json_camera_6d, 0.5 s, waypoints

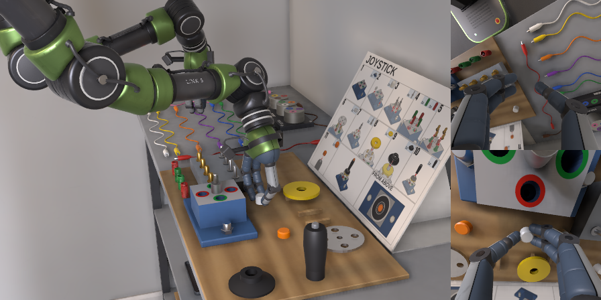R 73 92 1246, 2 90 44, -48 -38 79, 12, tips 0 -15 145, 12 13 146, -12 14 146. L -64 -111 1509, 4 95 31, 28 -31 91, 29, tips 0 24 146, 12 -23 146, -12 -23 146. Base. Camera 601, -6 -93 -37
{"right": {"position": [0.073, 0.092, 1.246], "rotation": [-0.879, 0.222, -0.421, -0.476, -0.377, 0.795], "gripper": 0.012, "thumb": [0.000, -0.015, 0.145], "index": [0.012, 0.013, 0.146], "middle": [-0.012, 0.014, 0.146]}, "left": {"position": [-0.064, -0.111, 1.509], "rotation": [-0.958, -0.054, 0.281, 0.284, -0.311, 0.907], "gripper": 0.029, "thumb": [0.000, 0.024, 0.146], "index": [0.012, -0.023, 0.146], "middle": [-0.012, -0.023, 0.146]}, "base": [0.000, 0.000, 0.000]}

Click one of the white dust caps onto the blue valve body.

{"right": {"position": [0.041, 0.045, 1.184], "rotation": [-0.474, 0.352, -0.807, -0.880, -0.206, 0.427], "gripper": 0.000, "thumb": [0.000, -0.004, 0.140], "index": [0.012, 0.004, 0.143], "middle": [-0.012, 0.004, 0.143]}, "left": {"position": [-0.064, -0.111, 1.510], "rotation": [-0.958, -0.053, 0.282, 0.284, -0.314, 0.906], "gripper": 0.029, "thumb": [0.000, 0.025, 0.146], "index": [0.012, -0.023, 0.147], "middle": [-0.012, -0.023, 0.147]}, "base": [0.000, 0.000, 0.000]}
